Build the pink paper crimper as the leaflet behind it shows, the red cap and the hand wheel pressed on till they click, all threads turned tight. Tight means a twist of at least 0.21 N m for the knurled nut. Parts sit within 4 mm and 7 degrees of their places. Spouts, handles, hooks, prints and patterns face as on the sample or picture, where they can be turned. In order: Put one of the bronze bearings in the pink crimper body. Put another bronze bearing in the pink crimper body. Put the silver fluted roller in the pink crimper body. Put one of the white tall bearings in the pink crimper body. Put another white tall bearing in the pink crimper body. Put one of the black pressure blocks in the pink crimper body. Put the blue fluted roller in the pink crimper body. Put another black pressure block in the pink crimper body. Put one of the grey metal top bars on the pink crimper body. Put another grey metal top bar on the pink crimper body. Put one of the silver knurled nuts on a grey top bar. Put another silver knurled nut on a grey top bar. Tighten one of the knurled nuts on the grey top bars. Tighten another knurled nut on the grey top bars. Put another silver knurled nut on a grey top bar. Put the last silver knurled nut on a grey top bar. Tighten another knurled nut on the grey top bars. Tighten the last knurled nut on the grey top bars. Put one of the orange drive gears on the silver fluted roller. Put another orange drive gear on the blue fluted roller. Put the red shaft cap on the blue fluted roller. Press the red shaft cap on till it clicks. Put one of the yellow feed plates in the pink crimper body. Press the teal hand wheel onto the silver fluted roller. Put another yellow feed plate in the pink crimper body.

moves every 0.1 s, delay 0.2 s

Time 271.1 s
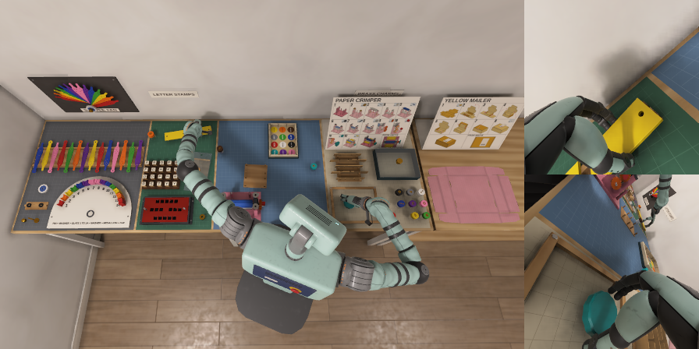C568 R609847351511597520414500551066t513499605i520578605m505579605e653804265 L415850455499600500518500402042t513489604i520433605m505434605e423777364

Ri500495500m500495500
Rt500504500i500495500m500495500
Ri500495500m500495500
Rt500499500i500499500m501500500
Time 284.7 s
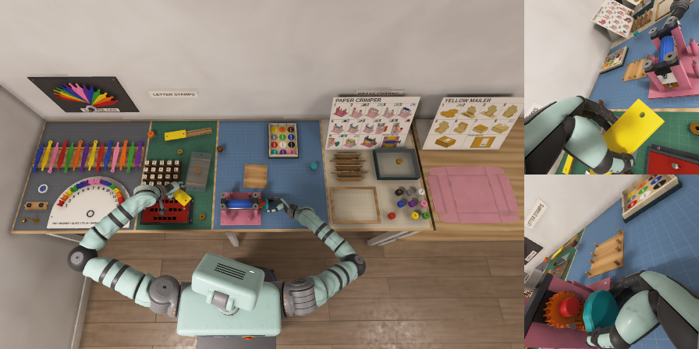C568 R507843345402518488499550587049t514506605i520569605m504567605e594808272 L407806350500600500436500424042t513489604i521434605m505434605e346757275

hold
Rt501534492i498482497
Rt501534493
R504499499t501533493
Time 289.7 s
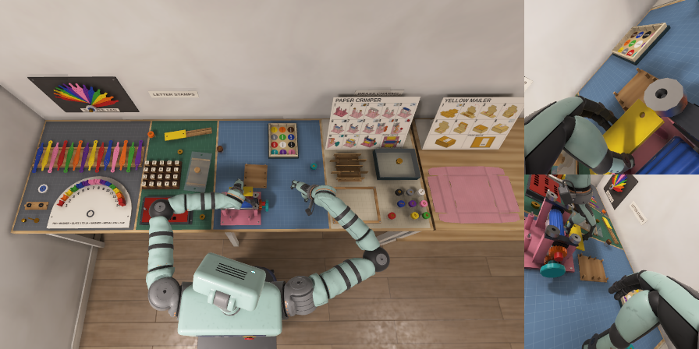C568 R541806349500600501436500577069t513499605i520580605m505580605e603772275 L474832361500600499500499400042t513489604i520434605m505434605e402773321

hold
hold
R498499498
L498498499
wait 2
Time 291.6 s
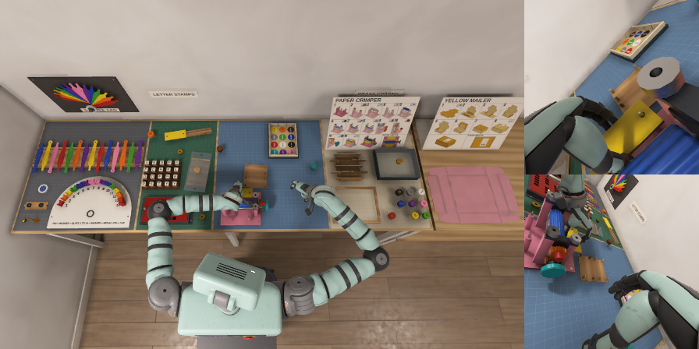C568 R541806349500600500436500577069t513499605i520580605m505580605e602771275 L473837361504600500500500400042t513489604i520434605m505434605e399776320

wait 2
R499498499 L499500499t501489499i499505500m500506499
L499499499t500499500i500500501m500501500
Lt500501500i500499500m500499500
L499498499t500501500i500499500m500498500
L499496499t500501500i500498499m500498500
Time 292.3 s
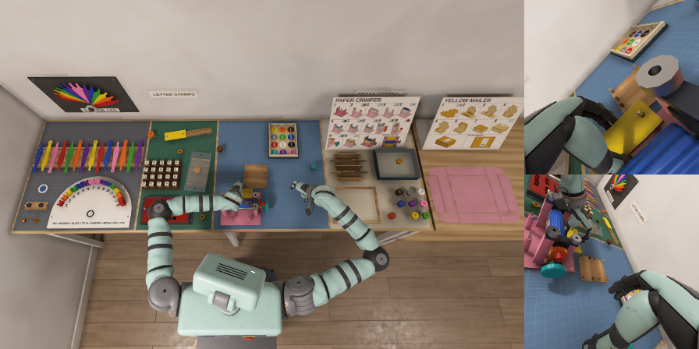C568 R541806349500600500436500577069t513499605i520580605m505580605e602772275 L473837361504600500500500400045t513491605i520433606m506433605e399776320

L500494499t500502500i500497500m500497500
L499488498t500504500i500496500m500496500
L498482498t500503500
L498473499
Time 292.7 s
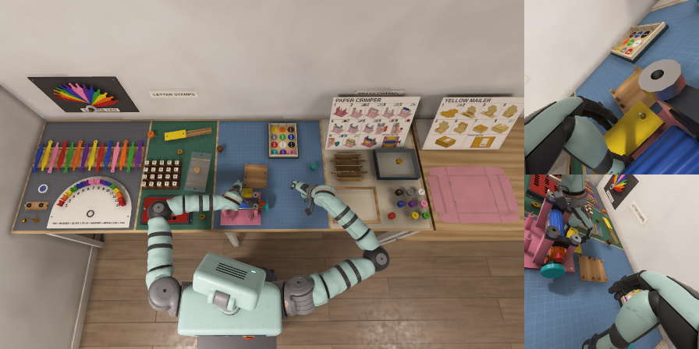C568 R541806349500600500436500577069t513499605i520580605m505580605e602771275 L473835361504600500500500400049t513492605i520430605m506430605e399776321

L499466500t500503500i500497500m500497500
L498462504500499500500t500503500i500497500m500497500
L493464510500498500500m500497500
L479478518500495500500
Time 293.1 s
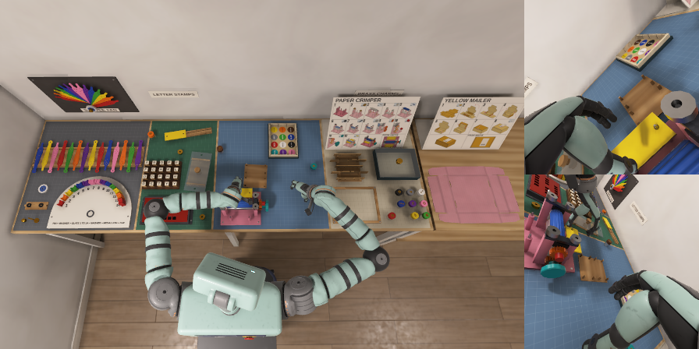C568 R541806349500600500436500577069t513499605i520580605m505580605e602771275 L473823361504600500500500400056t513495605i520427606m506427605e398769321

L464493523500492500500
L455500521500491500500
L451500518500491501500
L451500516500491501500
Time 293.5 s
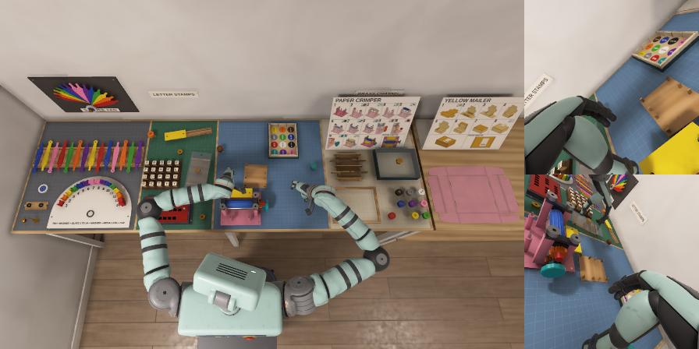C568 R541806349500600500436500577069t513499605i520580605m505580605e602771275 L462816370504600500509500400059t512497605i520425606m506424605e393764319

L451500516500491501500
L451500517500492501500
L451501517500491501500e482499490
L451500516500491501500
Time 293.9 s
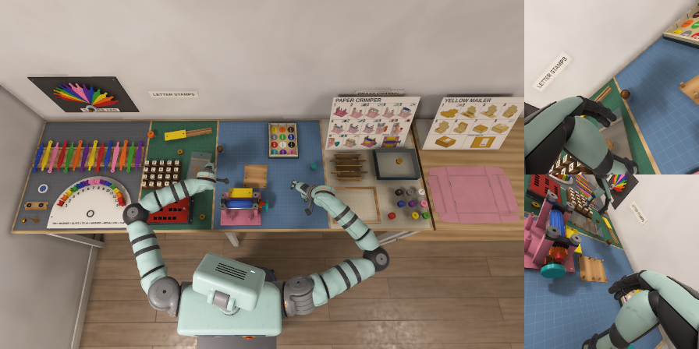C568 R541806349500600500436500577069t513499605i520580605m505580605e602771275 L440816378503600500522499402059t512497605i520425606m506424605e382764315

L451500516500491501500
L451500516500491501500
L451500517501491501500
L452500517501492501500
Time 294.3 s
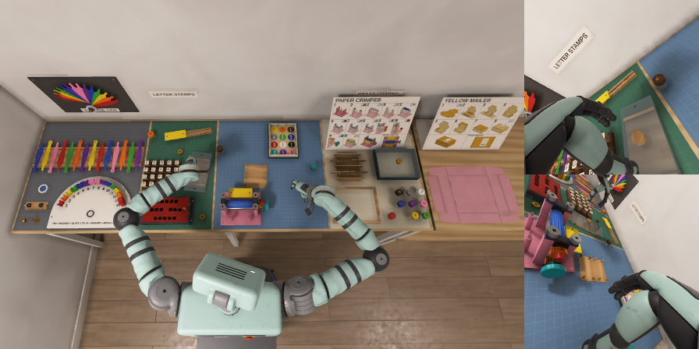C568 R541806349500600500436500577069t513499605i520580605m505580605e602771275 L418817386502600500535499406059t512497605i520425606m506424605e374764310

L452500516500492501500
L455500515500492501500
L460500513500492501500
L470499510501494501500
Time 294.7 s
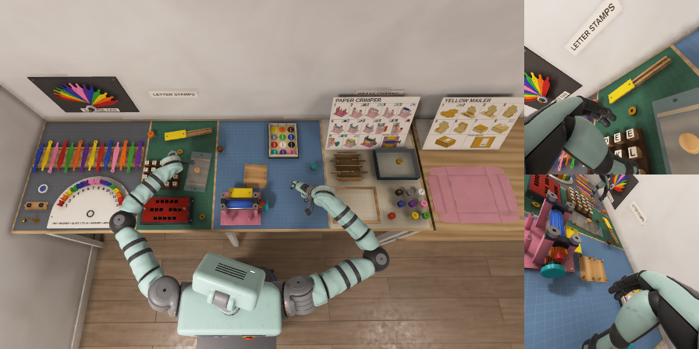C568 R541806349500600500436500577069t513499605i520580605m505580605e602771275 L397818394501600500547499412059t512497605i520425606m506424605e370766308

L481499506501497501500
L491498502
hold
hold
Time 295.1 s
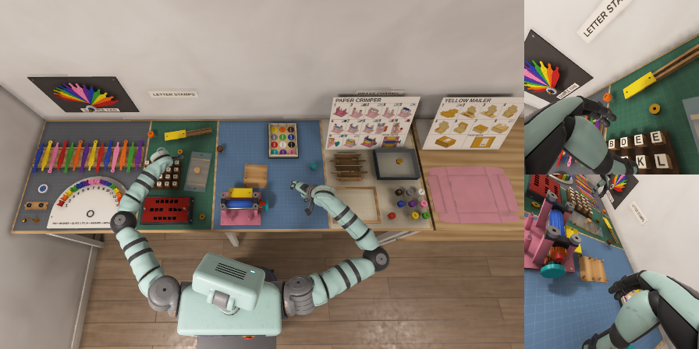C568 R541806349500600500436500577069t513499605i520580605m505580605e602771275 L385818398500600500553500415059t512497605i520425606m506424605e370767308

L500499499500499500500
L500499499
hold
hold
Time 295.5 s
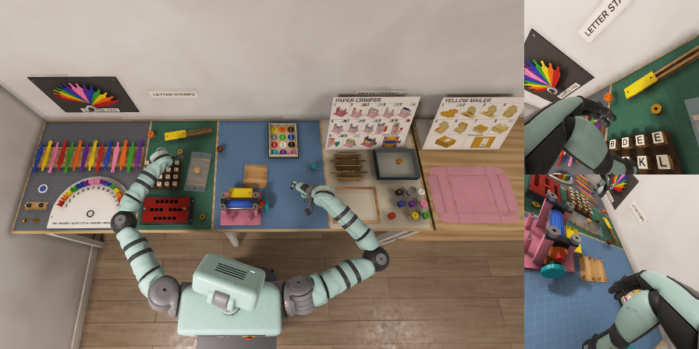C568 R541806349500600500436500577069t513499605i520580605m505580605e602771275 L385818398500600500554500416059t512497605i520425606m506424605e371767308

hold
L501498498
hold
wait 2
B500503498
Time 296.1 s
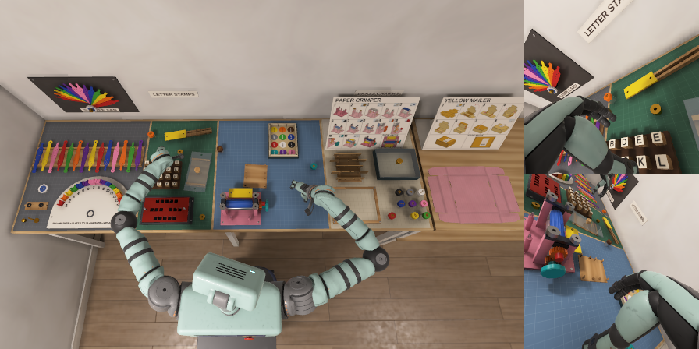C568 R541806349500600500436500577069t513499605i520580605m505580605e602771275 L385818398500600500554500416059t512497605i520425606m506424605e371767308

B502510493
B504520486
B506531479
B508541473
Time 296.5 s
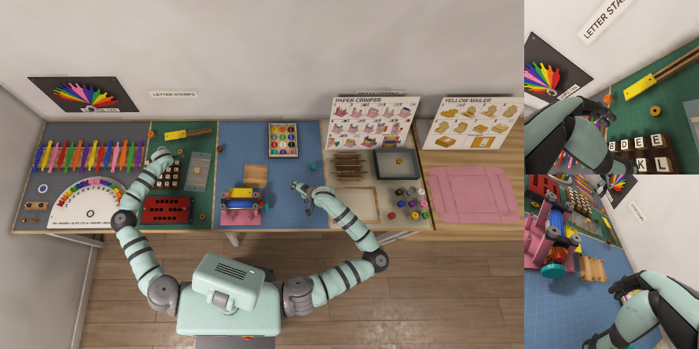C568 R541806348500600500437500578069t513499605i520580605m505580605e601771274 L386818400499600500553500415059t512497605i520425606m506424605e370767310

B509549467
B511555462
B512560459
B513563458
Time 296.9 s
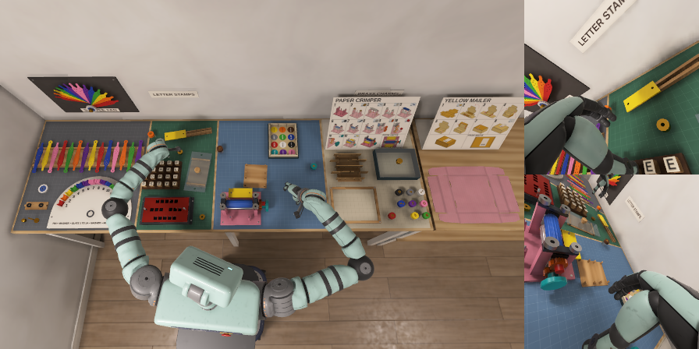C568 R533806346500600500443500582069t513499605i520580605m505580605e587772268 L382818410500600500546500411059t512497605i520425606m506424605e359768321

B513563457
B513561458
B513558460
B511554463
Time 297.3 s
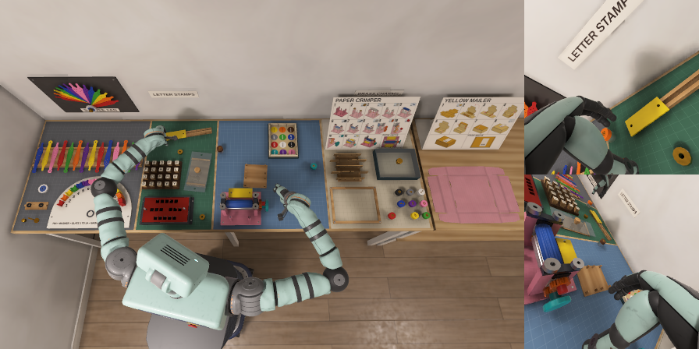C568 R520805344500600500454500589069t513499605i520580605m505580605e564771259 L379818426500600500534500406059t512497605i520425606m506424605e346767342

B509548467
B508539473
B506530480
B504520487
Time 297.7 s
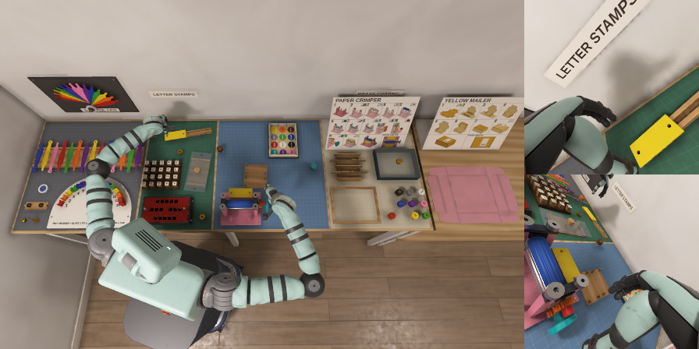C568 R508805344501600500466500594069t513499605i520580605m505580605e543771253 L378819443500600500522500402059t512497605i520425606m506424605e336767361

B502509494
hold
hold
hold
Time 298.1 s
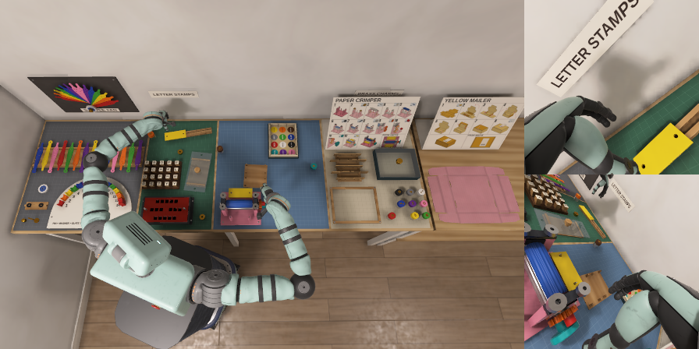C568 R505805344500600500469500595069t513499605i520580605m505580605e535771252 L379819448500600500519500402059t512497605i520425606m506424605e332767369

hold
hold
hold
hold
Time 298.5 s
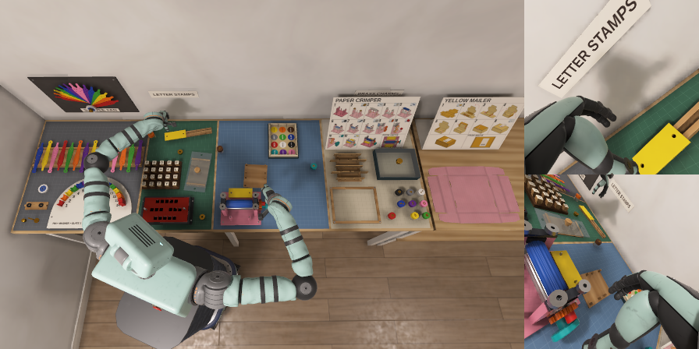C568 R506806344500600500469500595069t513499605i520580605m505580605e535771252 L379818447500600500519500402059t512497605i520425606m506424605e332767369

hold
hold
L500505499
L500513500
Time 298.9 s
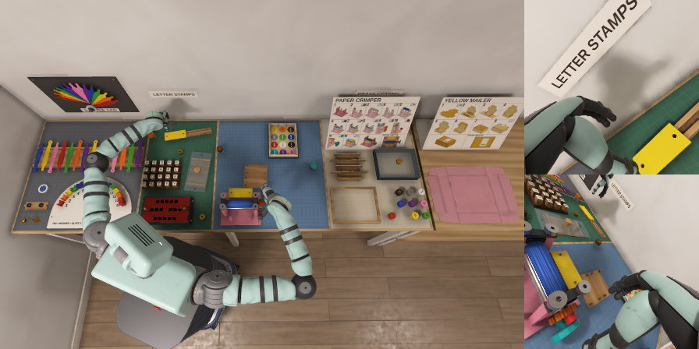C568 R505806344500600500469500595069t513499605i520580605m505580605e535771253 L379818447500600500519500402059t512497605i520425606m506424605e332767369

L501524500500501500500
L502533500
L502538501
L501539501
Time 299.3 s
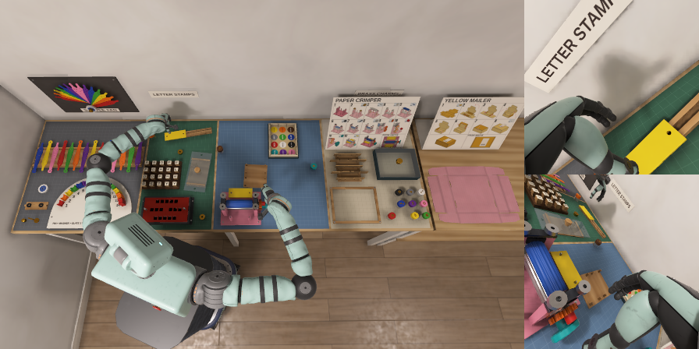C568 R505806344500600500469500595069t513499605i520580605m505580605e535771253 L380825448500600500518500402059t512497605i520425606m506424605e333771369

L500536499
L500530498501501500500
L499521499
L499513499
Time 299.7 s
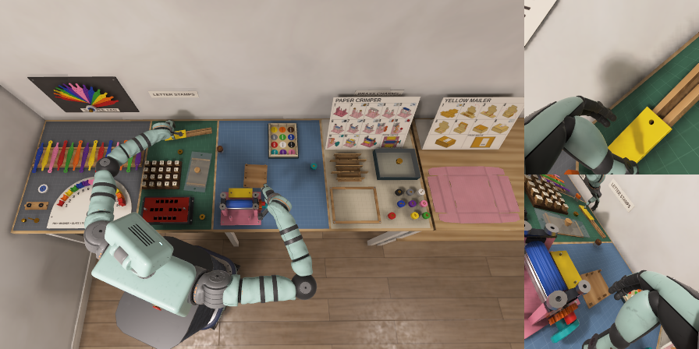C568 R505806344500600500469500595069t513499605i520580605m505580605e535771252 L381844448500600500518500402059t512497605i520425606m506424605e337780369

L500506498
hold
L499498499
hold
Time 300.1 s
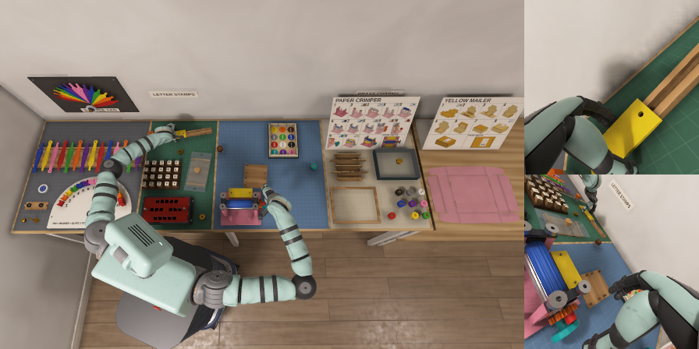C568 R505806344500600500469500595069t513499605i520580605m505580605e535771252 L381849448500600500517500401059t512497605i520425606m506424605e339784369

Lt500498500i500502500m500503500
L499499499t500495500i500504500m500505500
Lm500505500
L499499499499500499500t500496500i500504500m500505500
Lt500496500i500504500m500505500
Lt500496500i500505500m500505500
Lt500496500i500505500m500505500
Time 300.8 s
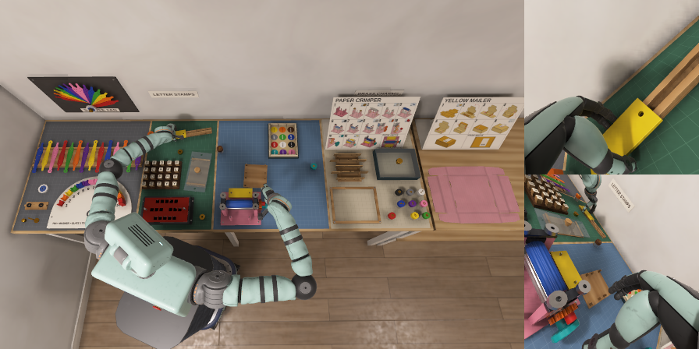C568 R505806344500600500469500595069t513499605i520580605m505580605e535771252 L381850448500600500517500401050t513492605i520429606m506430605e339784369

Lt500501500i500502500m500499500
L499498499t500492499i499503499m500503499
Lt501484498i499506499m500507498
Lt502478497i499509499m499510498
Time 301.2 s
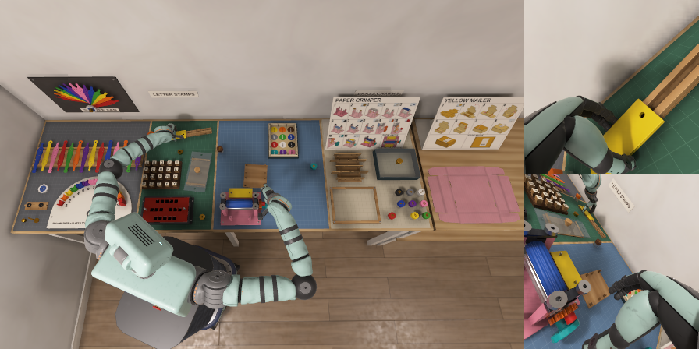C568 R505806344500600500469500595069t513499605i520580605m505580605e535771252 L381850448501600499517499401046t513491605i520433606m506433605e339784369

L499497499
L499490498t501479496i499511498m499511497
L500482498i499512498m500512497
L500472499e498484502
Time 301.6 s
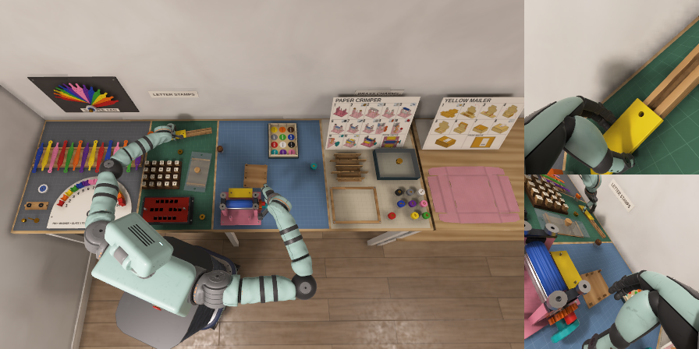C568 R505806344500600500469500595069t513499605i520580605m505580605e535771252 L380850449501600499517499402043t513489605i520433605m505433605e339784369

L500463498501500500500
L502457495502501501500
L508457490502502501500
L519467478502502500500
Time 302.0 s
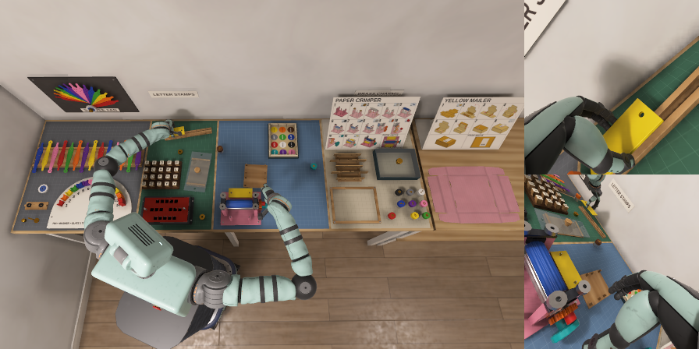C568 R505806344500600500469500595069t513499605i520580605m505580605e535771252 L381838448501600500517500401042t513489604i520434605m505434605e336777370

L530480467502502500500
L534486463503502500500
L535488462502502500500
L535488462502503500500e513491503
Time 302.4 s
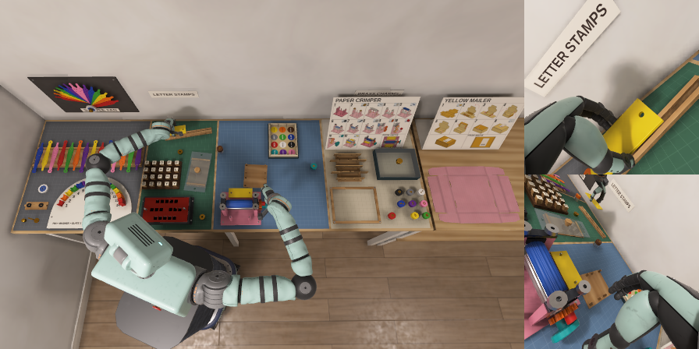C568 R505806344500600500469500595069t513499605i520580605m505580605e535771252 L389824440500600504514504401042t513489604i520434605m505434605e333770369

L536488461502503500500
L536487461502502500500
L535486462502502500500
L535487462503503500500
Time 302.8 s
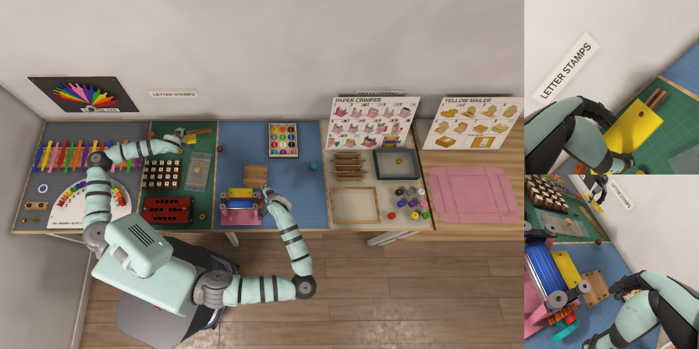C568 R505806344500600500469500595069t513499605i520580605m505580605e535771253 L405819423500600509510509401042t513489604i520434605m505434605e337766370

L535488462503503501500
L535487462502502501500
L534487462502502500500
L534487462502503500500
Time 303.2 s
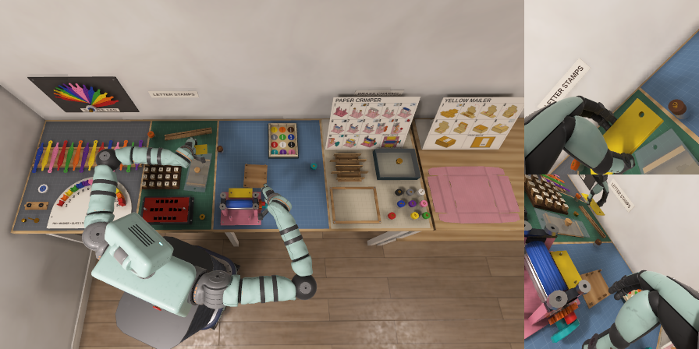C568 R506806344500600500469500595069t513499605i520580605m505580605e535771253 L421814406500599514506514401042t513489604i520434605m505434605e348763371

L534487463502503500500
L532487465503502500500
L528488468502502500500
L521491476501502500500
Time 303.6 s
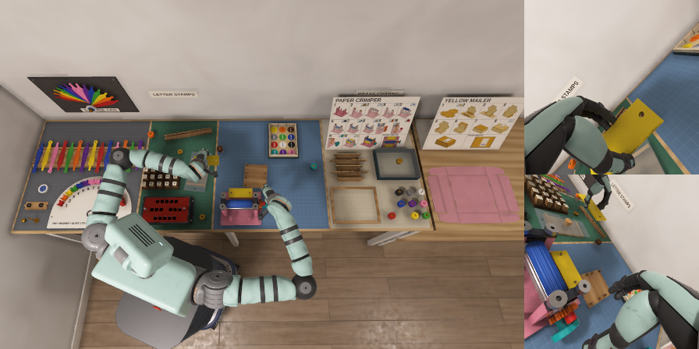C568 R506806344500600500469500595069t513499605i520580605m505580605e535771253 L436809390500599517503517402042t513489604i520434605m505434605e363759370

L513494485
L505496492
L500498497500500499500
hold
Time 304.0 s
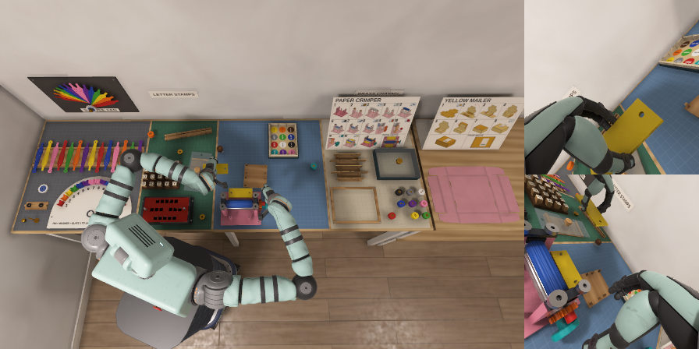C568 R506806344500600500469500595069t513499605i520580605m505580605e535771253 L447806379500598520500520402042t513489604i520434605m505434605e375754366

hold
hold
hold
L498498500
hold
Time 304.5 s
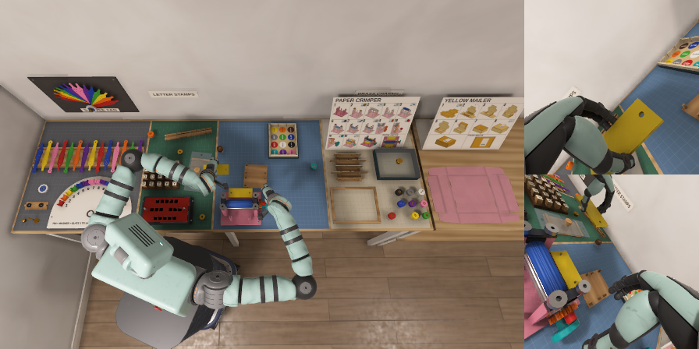C568 R506806344500600500469500595069t513499605i520580605m505580605e535771253 L447805379501598520501520402042t513489604i520434605m505434605e375754366

L498499500
hold
hold
hold
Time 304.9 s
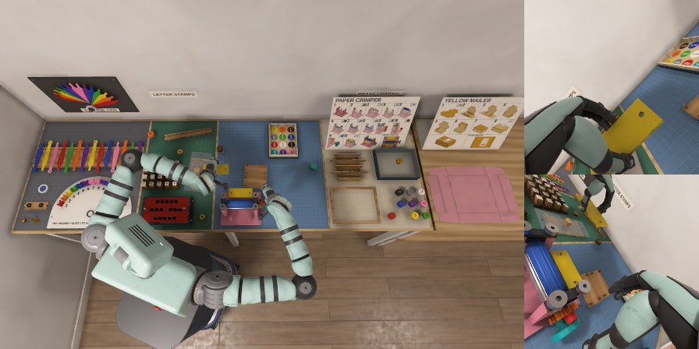C568 R506806344500600500469500595069t513499605i520580605m505580605e535771253 L447806379501598520501520402042t513489604i520434605m505434605e375754366

B498498500
B492491500
L499497498501500500500 B483481500
B475471500
B469463500
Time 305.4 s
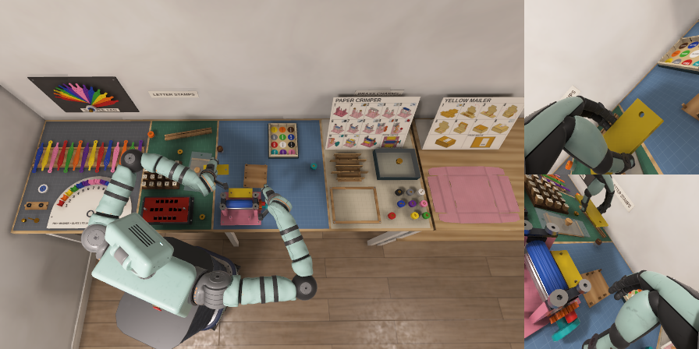C568 R506806343500600500469500595069t513499605i520580605m505580605e536771250 L447806378501598519501519402042t513489604i520434605m505434605e376754364

L503497494 B464458500
B461455500
B461454500
B463456500
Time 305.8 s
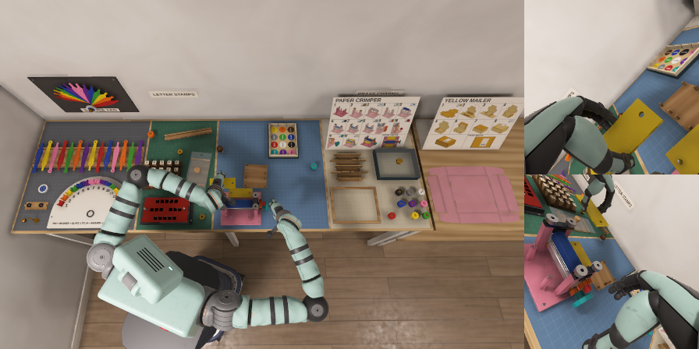C568 R516805323500600500469500595069t513499605i520580605m505580605e545771232 L457805359501598520501520402042t513489604i520434605m505434605e386754346

B466460500
B471467500
B478475500
Lt500478496i500510499m500510498 B487485500
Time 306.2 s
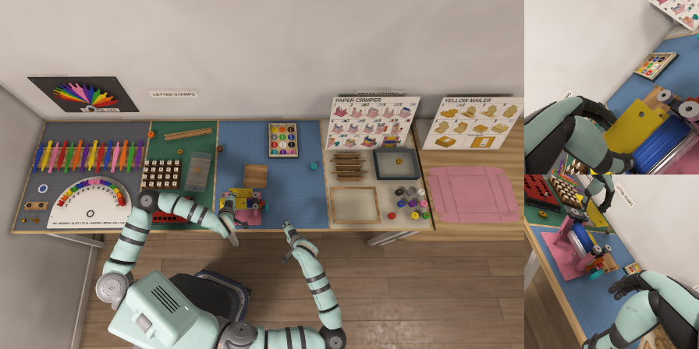C568 R528806301500600500469500595069t513499605i520580605m505580605e557771210 L469805336500598520501520402042t513489604i520434605m505434605e397754324

hold
hold
hold
hold
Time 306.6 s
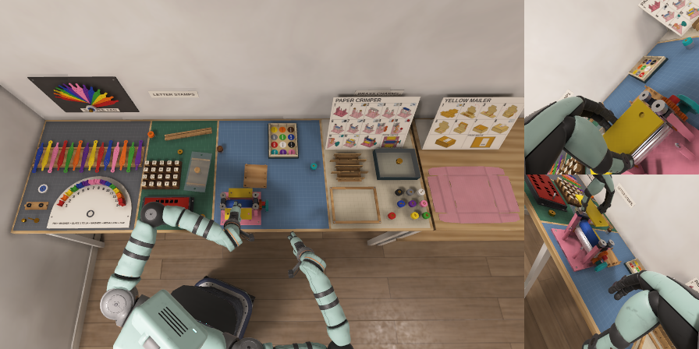C568 R533806292500600500469500595069t513499605i520580605m505580605e562772202 L474805327500598521501521402042t511489604i521434605m506434605e401754315

hold
hold
Lt503479496m499512497
hold
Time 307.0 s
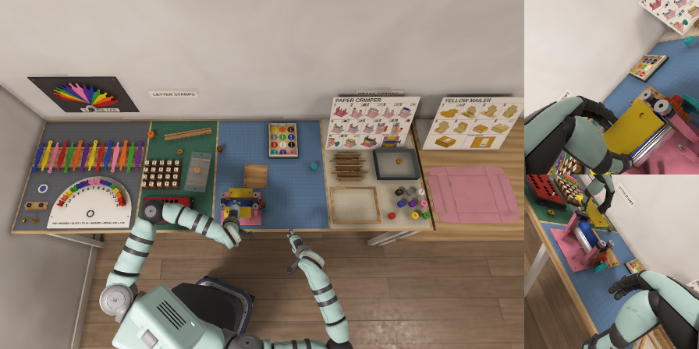C568 R532806293500600500469500595069t513499605i520580605m505580605e562771201 L473805328501598520501520402042t511489604i521434605m506433605e402754315

hold
hold
L499504498
L499512498
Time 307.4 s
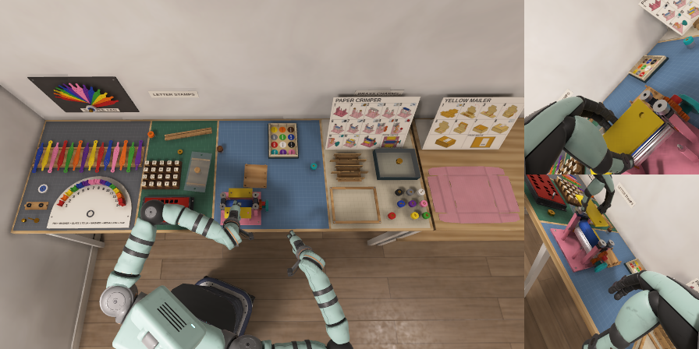C568 R532806293500600500469500595069t513499605i520580605m505580605e562771202 L473806328501598520501520402042t512489604i521434605m506434605e402754315

L499522498
L498530499
L498531501
L498528502
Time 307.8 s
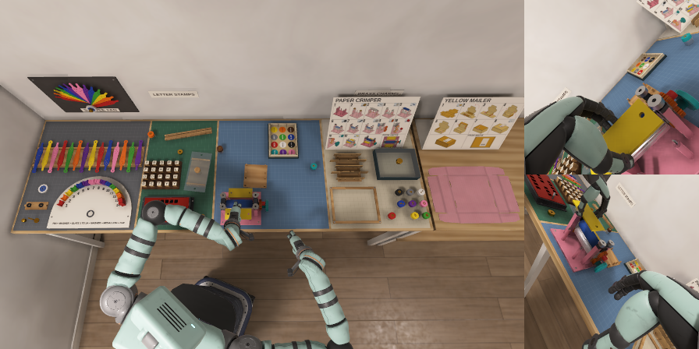C568 R532806293500600500469500595069t513499605i520580605m505580605e562771202 L473811328500598520501520402042t512489604i521434605m506434605e402758315

L498525504
L499522505t503479496i498511498m499511497
L499517505
L498513504
